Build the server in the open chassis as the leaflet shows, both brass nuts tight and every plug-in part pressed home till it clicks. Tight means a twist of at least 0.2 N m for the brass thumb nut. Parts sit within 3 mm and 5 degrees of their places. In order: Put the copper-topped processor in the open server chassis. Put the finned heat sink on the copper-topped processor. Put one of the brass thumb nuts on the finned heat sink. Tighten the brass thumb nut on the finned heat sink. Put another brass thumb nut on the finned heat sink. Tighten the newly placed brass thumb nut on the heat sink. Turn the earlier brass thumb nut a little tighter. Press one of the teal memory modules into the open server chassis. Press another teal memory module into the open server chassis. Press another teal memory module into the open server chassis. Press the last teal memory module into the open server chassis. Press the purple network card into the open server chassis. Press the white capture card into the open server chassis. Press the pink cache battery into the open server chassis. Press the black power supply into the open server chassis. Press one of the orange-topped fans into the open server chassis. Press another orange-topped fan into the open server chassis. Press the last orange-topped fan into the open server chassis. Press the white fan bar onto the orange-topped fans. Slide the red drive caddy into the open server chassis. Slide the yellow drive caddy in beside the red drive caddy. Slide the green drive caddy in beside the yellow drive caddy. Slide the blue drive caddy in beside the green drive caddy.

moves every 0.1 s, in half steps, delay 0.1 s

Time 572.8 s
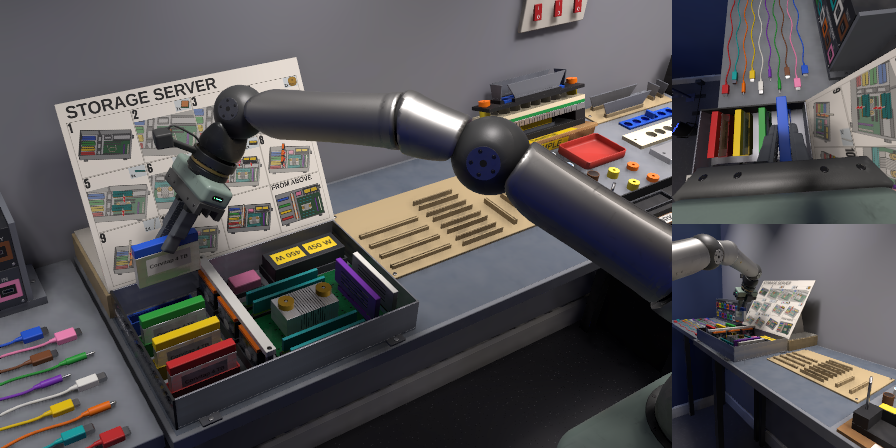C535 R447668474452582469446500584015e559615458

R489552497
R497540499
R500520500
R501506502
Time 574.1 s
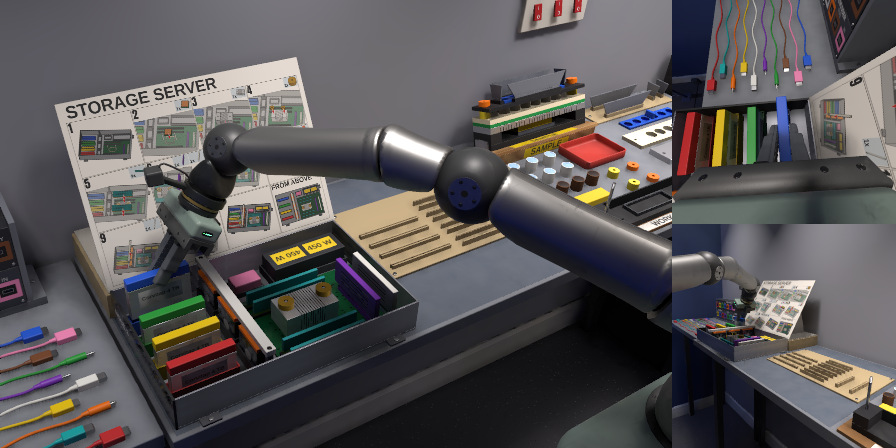C535 R444682473452582469446501584015e556624457

R501508502
R500510500
R500512500
R500514500
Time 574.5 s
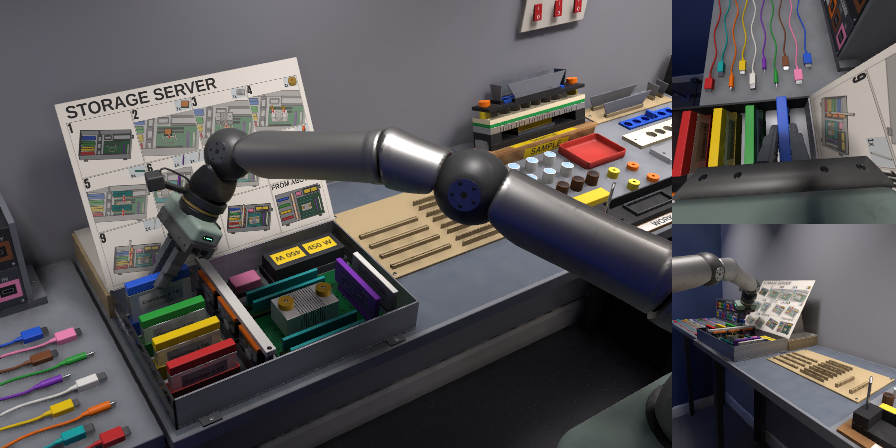C535 R444684473452582469447501584015e556625457

R502514499
R502514499
R500514500
R501516502
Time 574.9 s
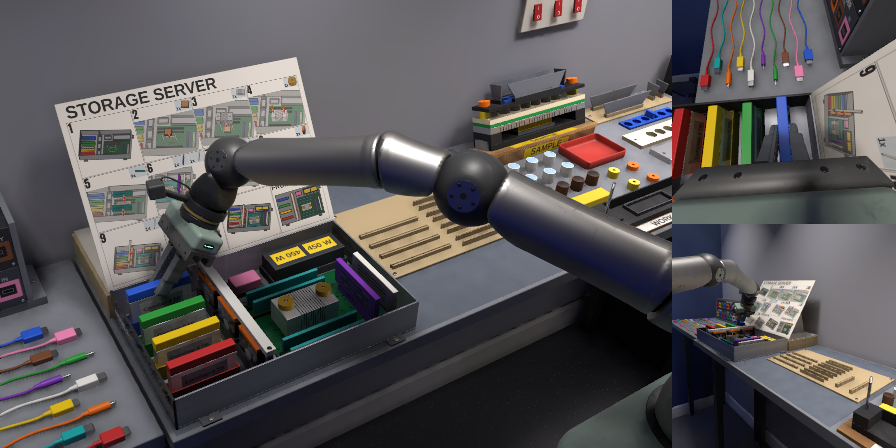C535 R444687473452582469446500584015e555625458

R502518499
R502520499
R502526499
R503536498
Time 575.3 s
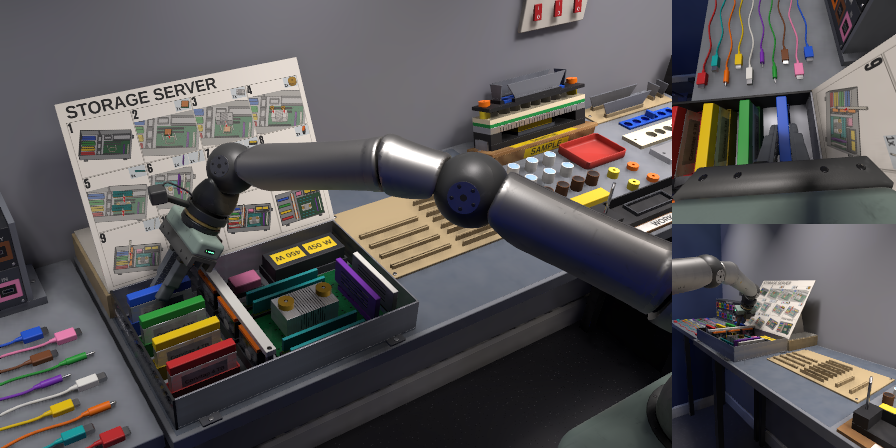C535 R444689473451582469447500585015e555626458

R503544498
R503550498
R503552498
hold
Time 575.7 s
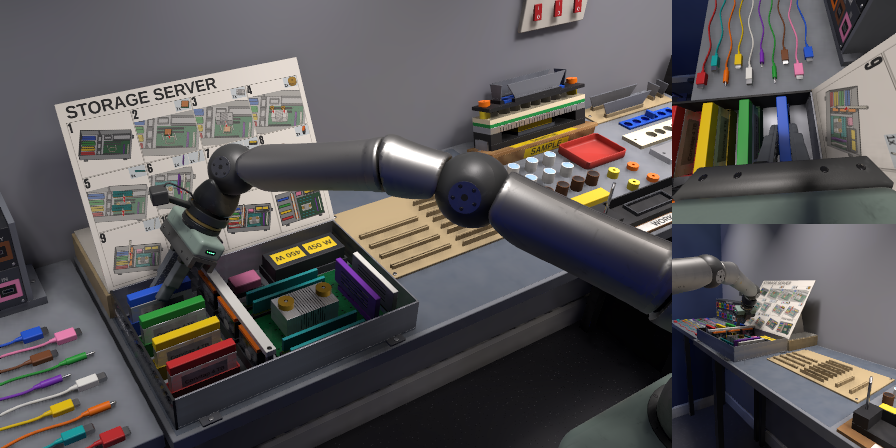C535 R444689473451581469447500585015e556626458

hold
R502532499
R502514499
R502504499
R502500499500500496513
